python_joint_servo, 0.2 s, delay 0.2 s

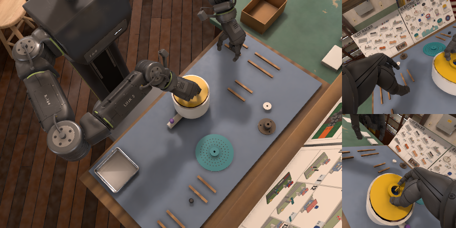R joints 89 24 -92 117 55 -66 84, 443 76 990, -10 23 -97, 92 38 0, 22, tips 13 15 104, 12 62 105, 6 37 56, -9 35 50, -18 34 45. L joints 126 77 -123 129 75 -53 63, 463 240 1039, -1 -29 -96, -100 0 1, 35, tips 12 -7 104, 12 -71 105, 5 -37 62, -8 -34 56, -18 -33 50. Torso joints 714. Base. Camera 775 -229 1904, -33 20 -92, 72 69 -11
right.servo_j([1.561, 0.414, -1.612, 2.051, 0.953, -1.147, 1.471])
right.gripper.move(0.022)
right.move_thumb(0.013, 0.015, 0.104)
right.move_index(0.012, 0.062, 0.105)
right.move_middle(0.006, 0.037, 0.056)
right.move_ring(-0.009, 0.035, 0.050)
right.move_little(-0.018, 0.034, 0.045)
left.servo_j([2.201, 1.349, -2.141, 2.254, 1.310, -0.929, 1.102])
left.gripper.move(0.035)
left.move_thumb(0.012, -0.007, 0.104)
left.move_index(0.012, -0.071, 0.105)
left.move_middle(0.005, -0.037, 0.062)
left.move_ring(-0.008, -0.034, 0.056)
left.move_little(-0.018, -0.033, 0.050)
torso.move(0.714)
base.move(0.000, 0.000, 0.000)

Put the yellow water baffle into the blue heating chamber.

right.servo_j([1.559, 0.409, -1.645, 2.044, 0.931, -1.130, 1.484])
right.gripper.move(0.007)
right.move_thumb(0.013, 0.021, 0.103)
right.move_index(0.013, 0.055, 0.104)
right.move_middle(0.006, 0.037, 0.055)
right.move_ring(-0.009, 0.035, 0.049)
right.move_little(-0.018, 0.035, 0.044)
left.servo_j([2.208, 1.348, -2.136, 2.252, 1.323, -0.937, 1.097])
left.gripper.move(0.034)
left.move_index(0.012, -0.072, 0.105)
left.move_ring(-0.008, -0.034, 0.055)
torso.move(0.710)
